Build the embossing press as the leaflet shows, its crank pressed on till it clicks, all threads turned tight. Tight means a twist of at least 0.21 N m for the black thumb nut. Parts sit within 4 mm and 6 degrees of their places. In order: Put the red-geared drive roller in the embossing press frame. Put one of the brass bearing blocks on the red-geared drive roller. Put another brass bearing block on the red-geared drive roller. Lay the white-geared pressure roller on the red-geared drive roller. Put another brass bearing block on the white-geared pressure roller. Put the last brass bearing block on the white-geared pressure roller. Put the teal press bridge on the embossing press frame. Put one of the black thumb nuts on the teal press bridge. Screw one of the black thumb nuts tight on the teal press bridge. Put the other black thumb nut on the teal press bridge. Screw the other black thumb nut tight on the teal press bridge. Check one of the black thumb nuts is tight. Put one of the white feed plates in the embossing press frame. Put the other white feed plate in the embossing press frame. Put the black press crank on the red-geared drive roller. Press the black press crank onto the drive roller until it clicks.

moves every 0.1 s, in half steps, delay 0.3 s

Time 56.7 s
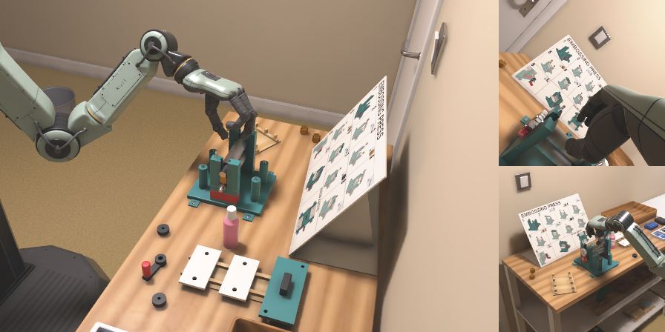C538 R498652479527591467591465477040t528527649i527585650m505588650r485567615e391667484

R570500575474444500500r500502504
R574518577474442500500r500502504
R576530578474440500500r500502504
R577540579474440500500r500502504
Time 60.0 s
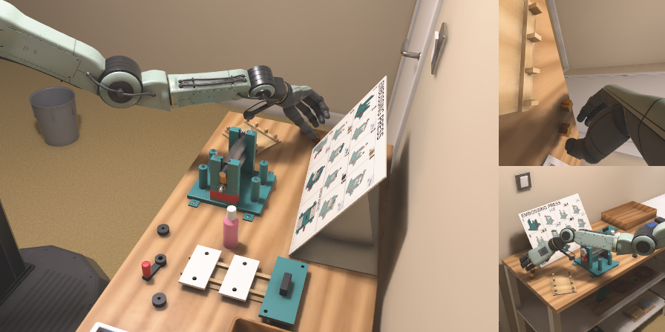C538 R557683534569571484523500597040t527527649i527585650m505588650r484589645e431632493

R503508499
R500502500
R500500500
hold
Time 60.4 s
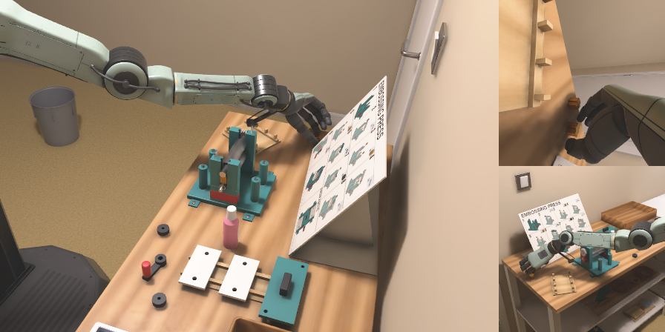C538 R559688534569571484522500597040t527527649i527585650m505588650r484589645e434626493

hold
Rt500508500i500492500
Rt500511500i500493501
Ri500493500
Ri500493500
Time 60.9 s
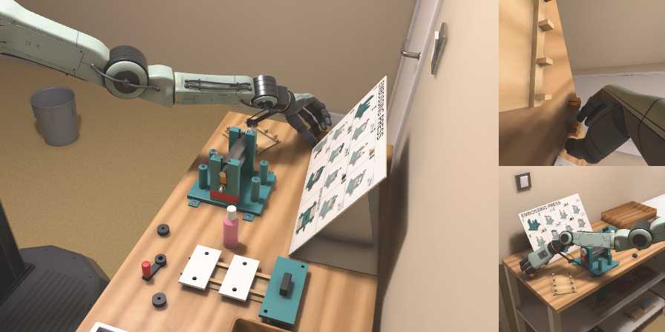C538 R559688534569571484522500597040t527528649i527585650m505588650r484589645e435625493

hold
Ri500494499
Rt499502500i500492498
Rt499504500i499490498
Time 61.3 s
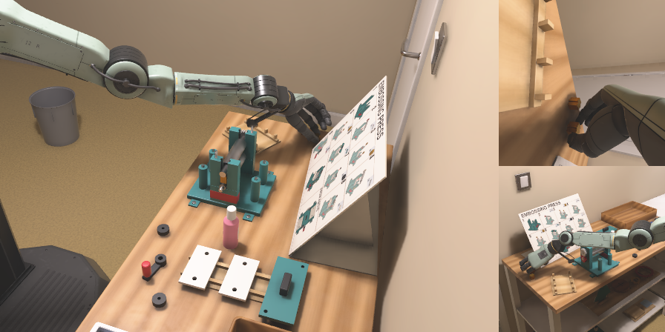C538 R559688534569571484522500597026t528537649i527577650m505588650r484589645e435625493

Rt499507499i499490498
Rt499510497i499490497
Rt500513496i500491497
hold
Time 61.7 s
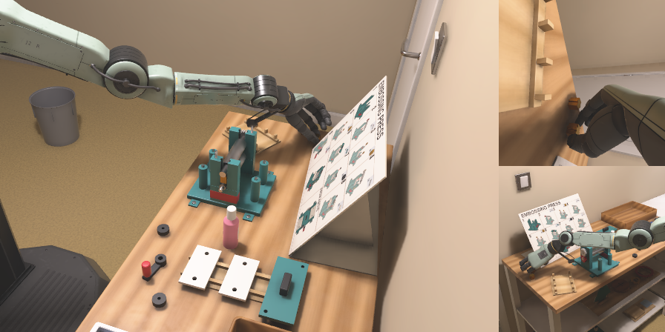C538 R559688534569571484522500597026t527535650i527573650m505588650r484589645e435625493

hold
R500498500
R500494500
R500484500
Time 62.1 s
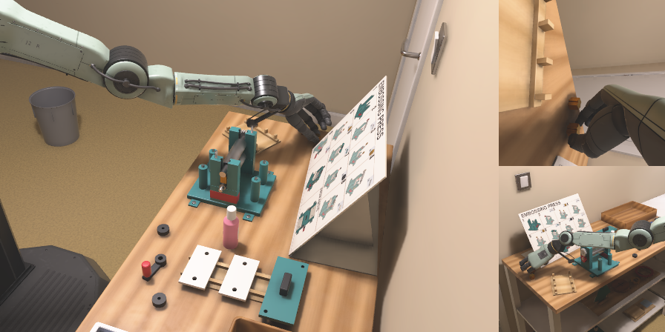C538 R559688534569571484522500597025t526537649i527573651m505588650r484589645e435625493

R498472499
R492460494
R486452487
R479450482500502500500
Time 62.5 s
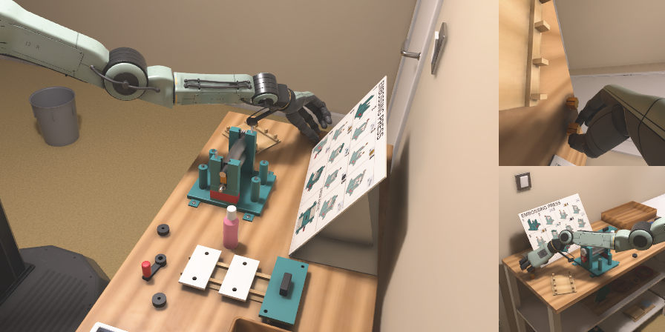C538 R559686534569571484522500597024t526537649i527574651m505588650r484589645e434626493

R469452476500506500500
R464456472500506500500
R462458471498506499500
R455458463498506499500
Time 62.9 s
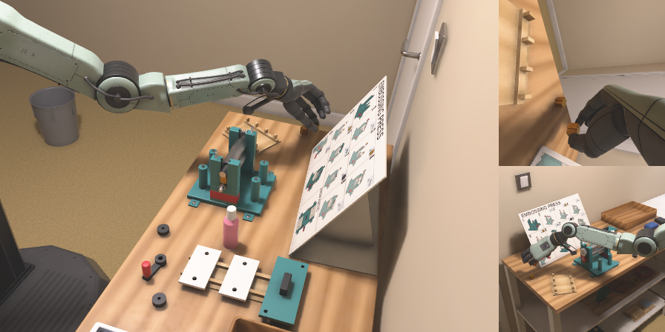C538 R555675531568571484523500597024t526537649i527574651m505588650r484589645e429634491

R447460456500508500500
R442460452500508500500
R435460448499508502500
R427462443499510502500
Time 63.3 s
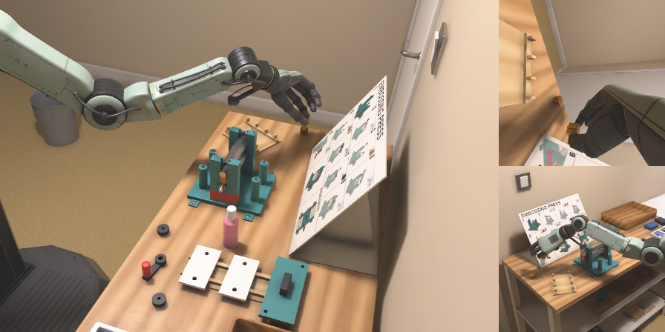C538 R545666523568570480528500596024t526537649i527574651m505588650r484589645e422644488

R419460435499512502500
R412458430499514502500
R409456427500514500500
R412462430499512502500
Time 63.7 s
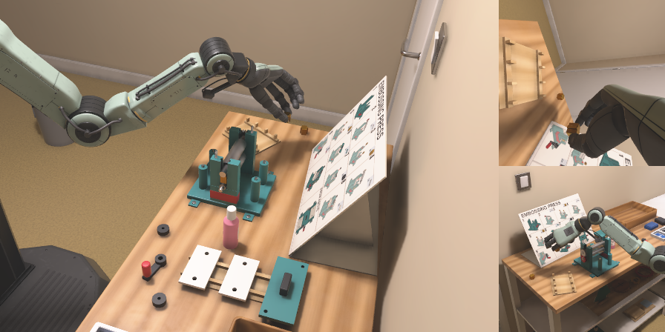C538 R530657511567571476534500594024t526537649i527574651m505588650r484589645e412654484

R426474440499510502500
R447492456497508501500
R468508473497506501500
R486518487
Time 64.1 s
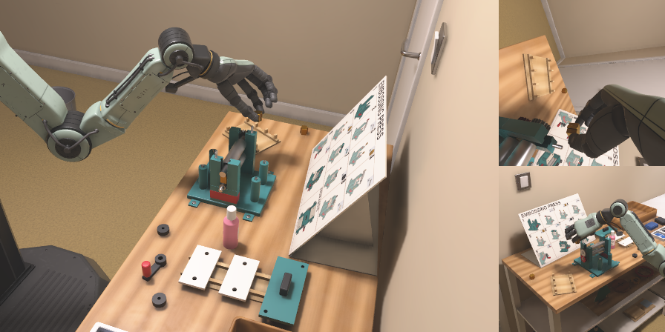C538 R510648496565570471542499591024t526537649i527574651m505588650r484589645e402662478

R495520496
R500514500
R500506500
hold
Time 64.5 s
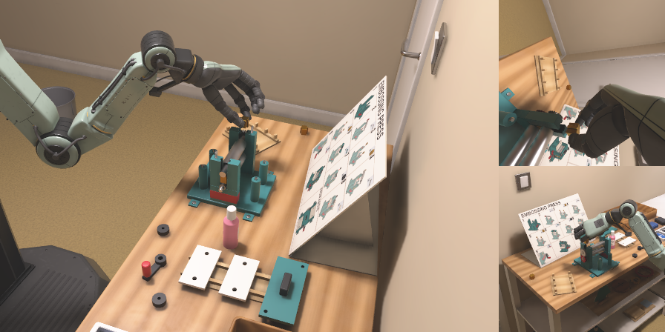C538 R504650491563570468545500589024t526537649i527574651m505588650r484589645e396665476

R500500500
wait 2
R500500500502500501500
R500502500504498500500
R498504499505496498500
R496506500508496497500
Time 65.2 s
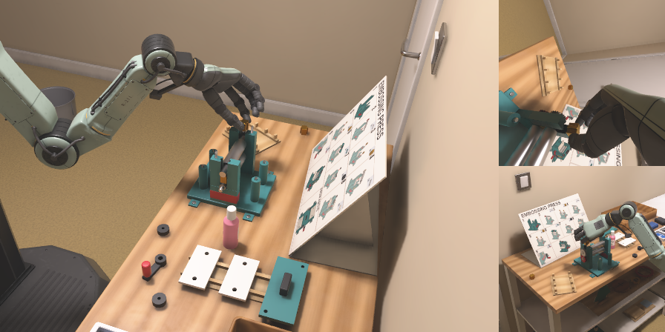C538 R504652491563570468545500589024t526537649i527574651m505588650r484589645e395666476

R496508498
R500510500
R502514501
R500518500
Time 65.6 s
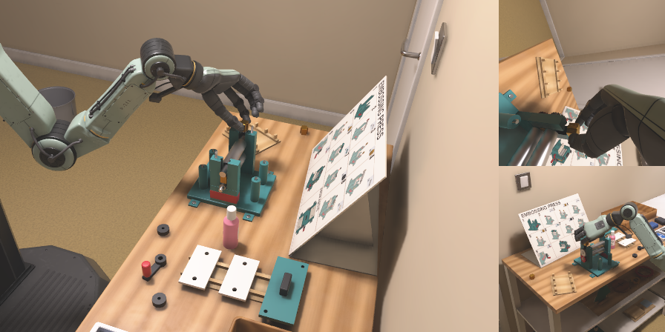C538 R504653491565571472543496590024t526537649i527574651m505588650r484589645e393667475

R498518499
R500514500
R500508500
R500504500
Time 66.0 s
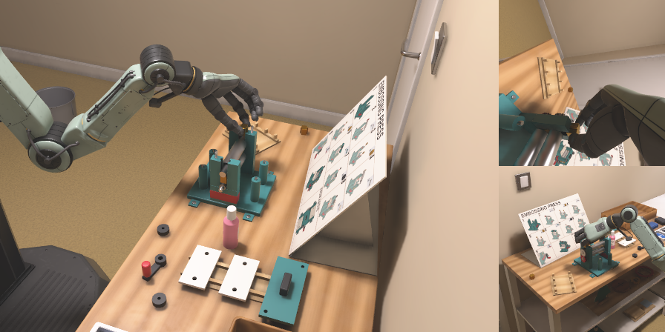C538 R504656491565571473543495590024t526537649i527574651m505588650r484589645e391668475

hold
hold
hold
Rt506490500i500508500
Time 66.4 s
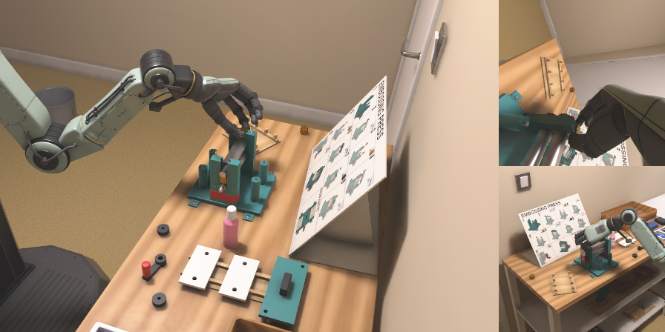C538 R504658491565571473543495590024t526537649i527574651m505588650r484589645e390669475

Rt509484499i500507500
Rt511481498i499507499
Rt501494500i500505500
Rt494504501i500501500
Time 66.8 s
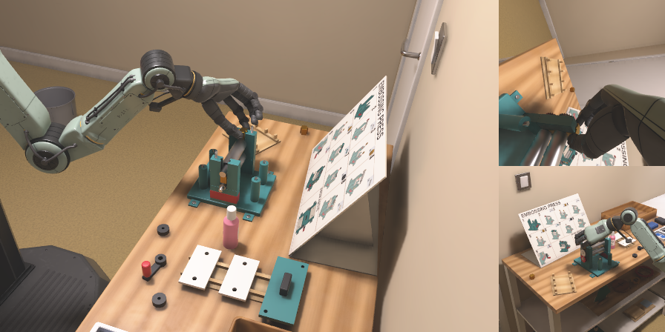C538 R504658491565571473543495590029t529534649i527576650m505588650r484589645e390669475

Rt492509501
Ri500499500
Rt498504500
hold
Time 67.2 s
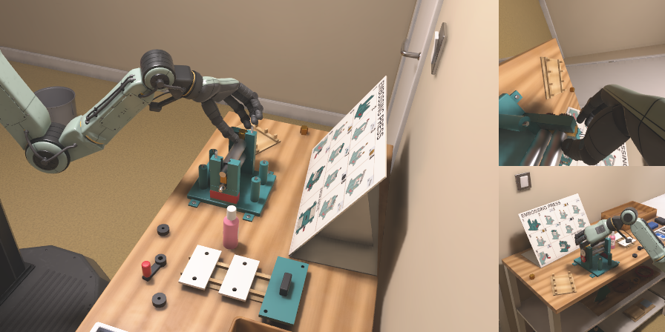C538 R504658491565571473543495590041t531525649i527582650m505588650r484589645e390669475

Ri500501500
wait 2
R499498502
R497492501
R497482503
R496474509500498500500
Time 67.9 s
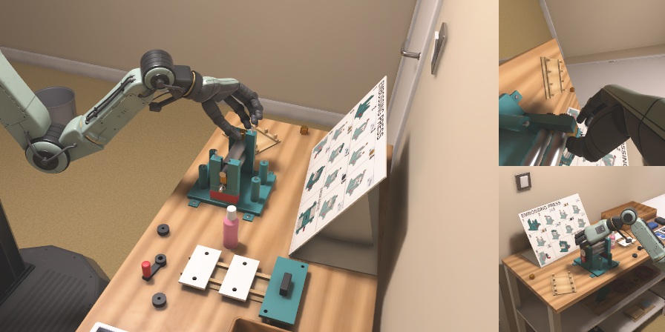C538 R504658491565571473543495590036t528531649i527582650m505588650r484589645e390669475

R507474525501496498500
R520482541499492497500
R541500561496488494500
R560518580495484491500
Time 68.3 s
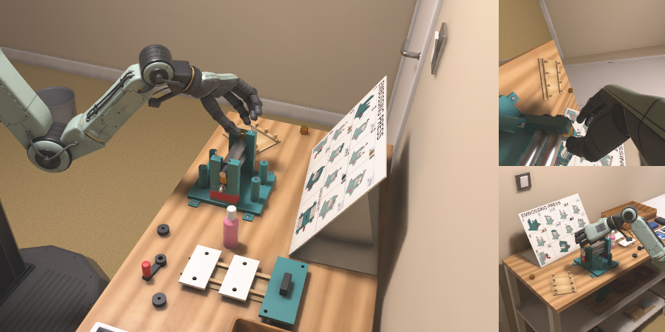C538 R503654492565571473543495590036t528531649i527582650m505588650r484589645e391668475

R570528591495482491500
R574532597495482491500
R574534597496480490500
R573538594496480490500
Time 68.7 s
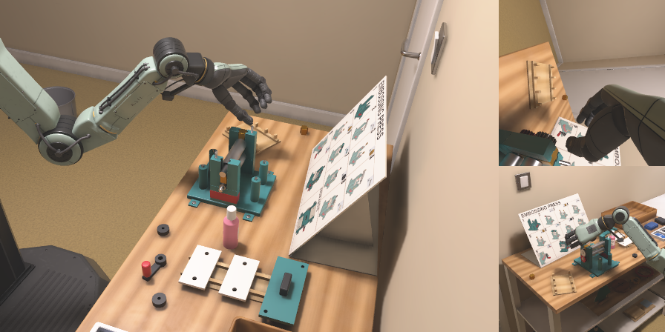C538 R512654505570568477535496594036t528531649i527582650m505588650r484589645e397665479

R569544588498482490500
R563548581497484492500
R556554567497486492500
R549558553499488493500
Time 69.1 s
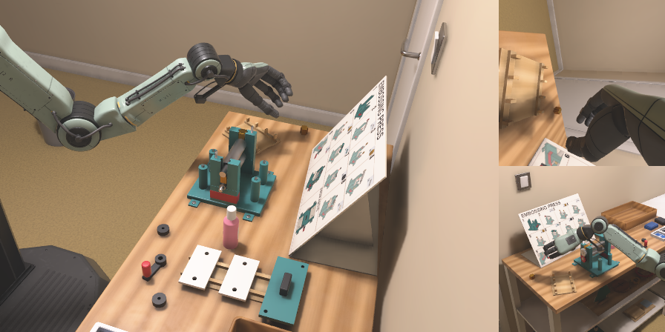C538 R529661526577562484521498598036t528531649i527582650m505588650r484589645e406658487

R538556534500492496500
R528546516501494498500
R517532505
R509514499
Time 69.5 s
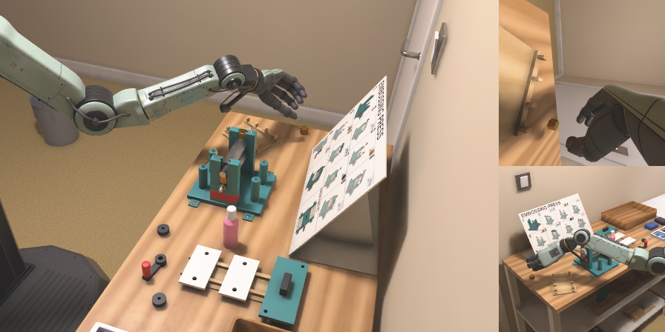C538 R542673542581558491511500599036t528531649i527582650m505588650r484589645e414650493

R501506498
hold
hold
R502502501
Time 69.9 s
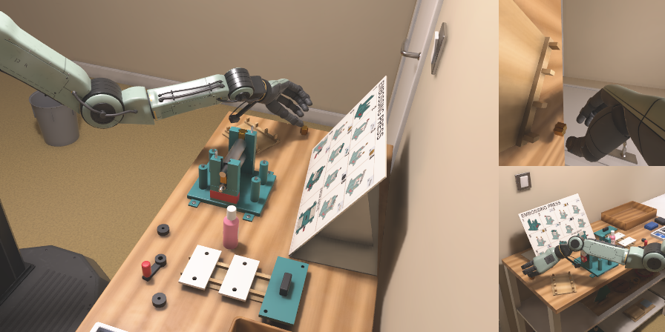C538 R546680544581558493509500600036t528531649i527582650m505588650r484589645e418647494

R502506501500498500500
R506514501498496499500
R510522498499494497500
R512524498
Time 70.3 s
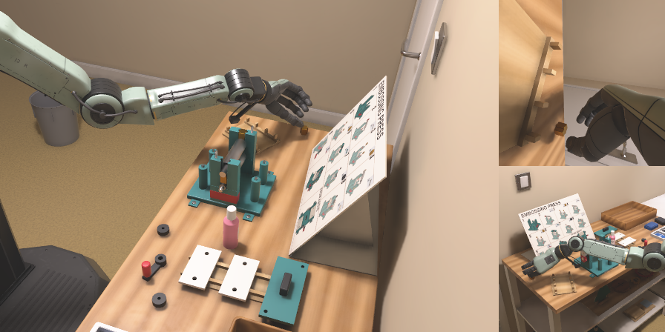C538 R547680544581558493509500600036t528531649i527582650m505588650r484589645e418647494

R512524498500498500500
R510518498
R508514497
R504510500
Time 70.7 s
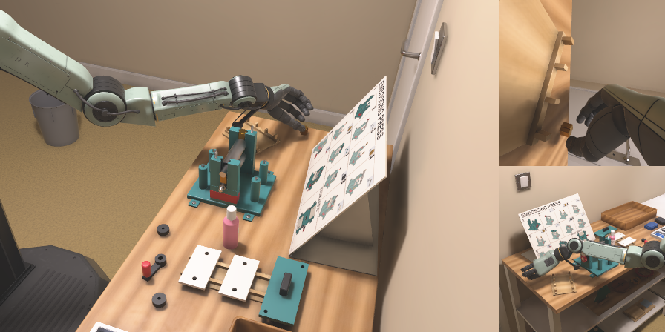C538 R548685544582557495506500600036t528531649i527582650m505588650r484589645e420645493

hold
R500500500
hold
hold
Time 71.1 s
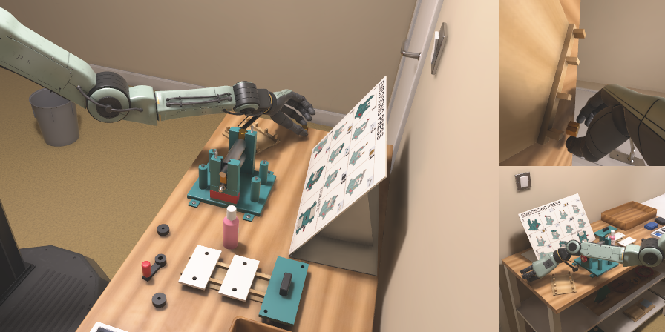C538 R550688544582557495505500600036t528531649i527582650m505588650r484589645e422642493

Rt499507500i500491500
hold
hold
Ri500497499
Rt500503500i500496499
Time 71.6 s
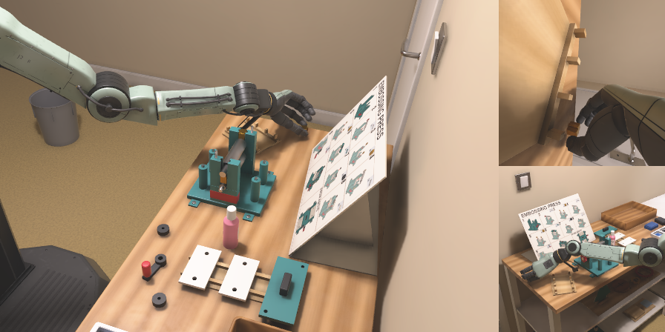C538 R550688544582557495505500600030t527534649i527578651m505588650r484589645e422642493

Rt501505500i500494498
Rt501508499i500493498
Rt501510498i500493498
Rt502511497i500492498
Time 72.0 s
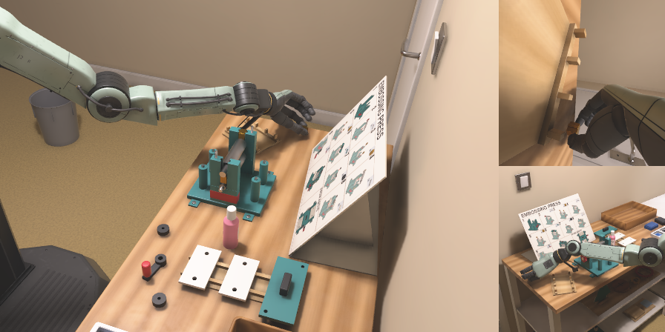C538 R550688544582557495505500600026t527536649i527574650m505588650r484589645e422642493

Rt502511496
hold
hold
hold
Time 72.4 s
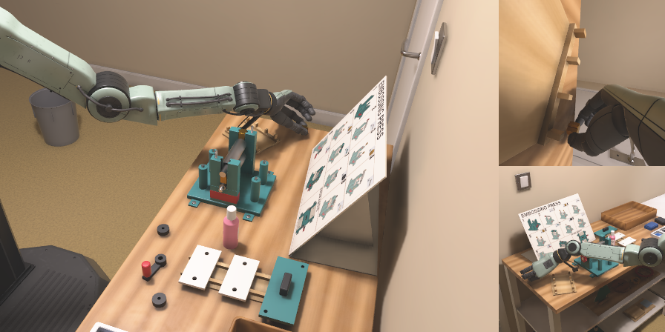C538 R550688544582557495505500600024t527538649i528575650m505588650r484589645e422642493

R500496500
R500488500
R499476497
R494456493
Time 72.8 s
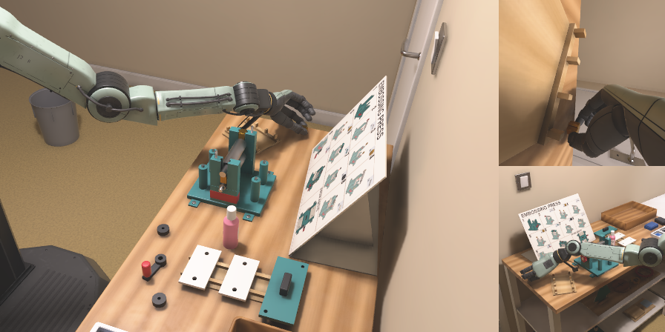C538 R550688544582557495505500600024t528539648i528575651m505588650r484589645e422642493

R489440485
R480432470500502500500
R472430458500504500500
R464432446500506500500
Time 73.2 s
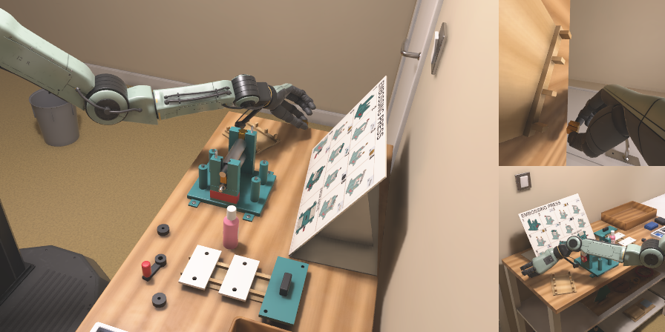C538 R549681543582557496505500600024t528539648i528575651m505588650r484589645e421644493

R457432434500506500500
R450436422500506500500
R445440414500508500500
R441444410499510502500
